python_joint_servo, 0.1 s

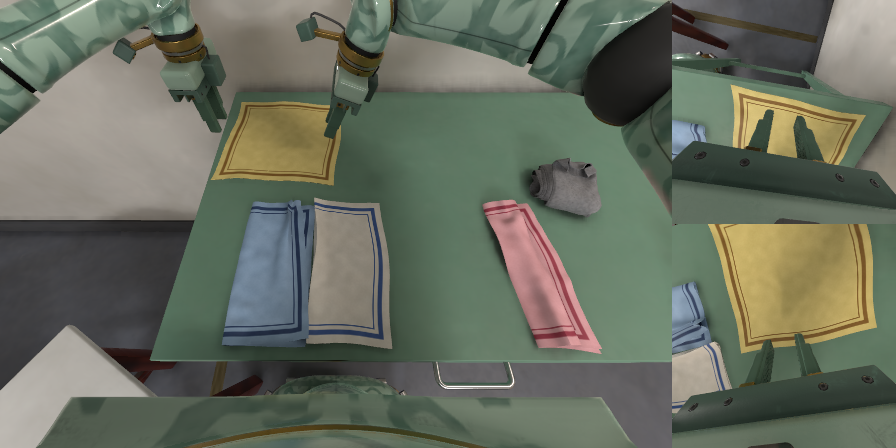R joints 110 11 -96 66 -98 84 -59, 630 10 851, 1 32 -95, 100 -5 -1, 30. L joints 102 33 -79 71 125 -119 -15, 644 236 852, -1 -1 -100, 100 -6 -1, 30. Torso joints 173. Base. Head 0 60. Camera 212 0 1187, 50 0 -87, 0 -100 0
right.servo_j([1.924, 0.197, -1.681, 1.150, -1.708, 1.461, -1.029])
right.gripper.move(0.030)
left.servo_j([1.778, 0.576, -1.377, 1.241, 2.174, -2.086, -0.270])
left.gripper.move(0.030)
torso.move(0.173)
base.move(0.000, 0.000, 0.000)
head.move(0.001, 1.047)

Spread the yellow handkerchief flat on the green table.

right.servo_j([1.863, 0.147, -1.676, 0.988, -1.685, 1.435, -1.152])
left.servo_j([1.726, 0.503, -1.354, 1.105, 2.075, -2.023, -0.364])
